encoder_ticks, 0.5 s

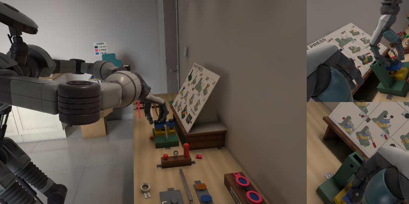R joints 110 37 -96 111 52 -64 64, 721 -4 117, -1 -1 -100, 94 33 -1, 32, tips 21 31 153, 34 84 154, 9 84 154. L joints 76 74 -62 122 72 -21 6, 673 217 177, 36 -34 -87, -63 59 -50, 32, tips 22 -31 153, 33 -84 155, 9 -84 154. Torso joints 472. Base. Camera 624 -1092 580, 8 95 -31, 99 -10 -6
3300,2470,954,3306,2634,1319,2775,32,21,31,153,34,84,154,9,84,154,2910,2895,1341,3432,2867,1813,2112,32,22,-31,153,33,-84,155,9,-84,154,472,0,0,2048

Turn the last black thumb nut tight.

3297,2469,954,3304,2633,1321,2776,23,21,37,153,34,80,154,9,80,154,2909,2895,1341,3431,2868,1813,2110,33,22,-31,153,34,-84,155,9,-84,154,472,0,0,2048
